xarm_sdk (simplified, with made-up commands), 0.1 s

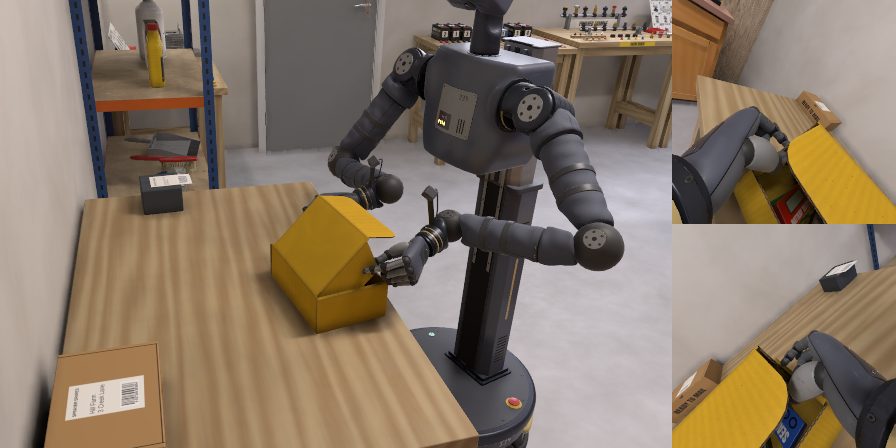R 508 -21 124, 83 44 -33, 47 -88 0, 12, tips 15 28 124, 15 68 125, 7 42 68, -10 41 60, -22 40 54. L 507 215 124, 84 -43 -32, -46 -89 -1, 0, tips 15 -40 124, 18 -54 125, 7 -45 63, -10 -43 56, -22 -42 51. Base. Camera 1164 1113 778, -48 -76 -45, -85 52 4
right.set_servo_cartesian([507.8, -21.2, 123.8, -180.0, -70.7, 28.0])
right.set_gripper_position(105)
right.move_thumb(15.2, 28.1, 124.4)
right.move_index(15.1, 67.8, 124.5)
right.move_middle(6.7, 42.2, 67.8)
right.move_ring(-9.9, 41.0, 60.0)
right.move_little(-21.8, 40.3, 54.1)
left.set_servo_cartesian([506.8, 214.8, 124.4, -178.6, -71.4, -28.5])
left.set_gripper_position(0)
left.move_thumb(15.4, -39.6, 123.8)
left.move_index(17.6, -53.7, 125.1)
left.move_middle(6.6, -44.5, 62.9)
left.move_ring(-10.1, -43.3, 55.8)
left.move_little(-21.9, -42.1, 50.6)
base.move(0.0, 0.0, 0.0)

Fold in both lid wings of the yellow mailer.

right.set_servo_cartesian([506.9, -21.1, 123.6, -180.1, -70.6, 28.2])
right.set_gripper_position(116)
right.move_thumb(15.2, 26.1, 124.4)
right.move_index(15.4, 67.4, 125.4)
right.move_middle(6.7, 42.2, 71.8)
right.move_ring(-10.0, 40.7, 63.3)
right.move_little(-21.8, 39.3, 56.1)
left.set_servo_cartesian([506.7, 214.0, 120.2, -179.4, -70.6, -28.6])
left.move_thumb(17.5, -57.7, 116.7)
left.move_index(20.2, -33.9, 116.0)
left.move_middle(6.5, -44.1, 63.1)
left.move_ring(-10.4, -42.7, 56.1)
left.move_little(-21.6, -42.1, 50.5)
base.move(-0.1, 0.0, 0.0)
